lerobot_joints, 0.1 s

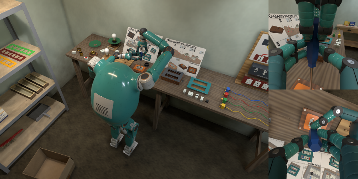R joints 116 37 -68 88 104 -98 -35, 454 20 1064, -2 4 -100, -40 92 4, 15, tips 0 -17 146, 12 15 146, -12 17 147. L joints 28 31 -9 125 84 -43 54, 450 31 1028, 40 -92 2, -92 -40 0, 19, tips 0 17 146, 12 -19 147, -12 -19 147. Torso joints 449. Base. Camera -874 -666 2171, 59 34 -73, 50 -87 0
{"right_j1.pos": 115.5, "right_j2.pos": 36.6, "right_j3.pos": -67.7, "right_j4.pos": 87.7, "right_j5.pos": 104.3, "right_j6.pos": -97.5, "right_j7.pos": -35.2, "right_grip.pos": 12, "right_thumb_x.pos": 0.0, "right_thumb_y.pos": -16.7, "right_thumb_z.pos": 145.9, "right_index_x.pos": 11.5, "right_index_y.pos": 15.0, "right_index_z.pos": 146.3, "right_middle_x.pos": -11.5, "right_middle_y.pos": 16.7, "right_middle_z.pos": 146.9, "left_j1.pos": 28.0, "left_j2.pos": 30.7, "left_j3.pos": -9.1, "left_j4.pos": 125.4, "left_j5.pos": 84.2, "left_j6.pos": -43.5, "left_j7.pos": 54.4, "left_grip.pos": 15, "left_thumb_x.pos": 0.0, "left_thumb_y.pos": 17.2, "left_thumb_z.pos": 145.9, "left_index_x.pos": 11.5, "left_index_y.pos": -18.7, "left_index_z.pos": 146.7, "left_middle_x.pos": -11.5, "left_middle_y.pos": -18.5, "left_middle_z.pos": 146.6, "t1.pos": 449.3, "forward.pos": 0.0, "left.pos": 0.0, "turn_left.pos": 0.0}

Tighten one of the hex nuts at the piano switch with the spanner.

{"right_j1.pos": 115.5, "right_j2.pos": 36.6, "right_j3.pos": -67.7, "right_j4.pos": 87.7, "right_j5.pos": 104.3, "right_j6.pos": -97.5, "right_j7.pos": -35.2, "right_grip.pos": 0, "right_thumb_x.pos": 0.0, "right_thumb_y.pos": -7.4, "right_thumb_z.pos": 142.7, "right_index_x.pos": 11.5, "right_index_y.pos": 10.6, "right_index_z.pos": 144.9, "right_middle_x.pos": -11.5, "right_middle_y.pos": 6.5, "right_middle_z.pos": 143.5, "left_j1.pos": 28.0, "left_j2.pos": 30.7, "left_j3.pos": -9.1, "left_j4.pos": 125.4, "left_j5.pos": 84.2, "left_j6.pos": -43.5, "left_j7.pos": 54.4, "left_grip.pos": 2, "left_thumb_x.pos": 0.0, "left_thumb_y.pos": -4.3, "left_thumb_z.pos": 135.2, "left_index_x.pos": 11.5, "left_index_y.pos": -2.2, "left_index_z.pos": 140.1, "left_middle_x.pos": -11.5, "left_middle_y.pos": -2.8, "left_middle_z.pos": 140.8, "t1.pos": 449.3, "forward.pos": -0.1, "left.pos": -0.2, "turn_left.pos": 0.0}
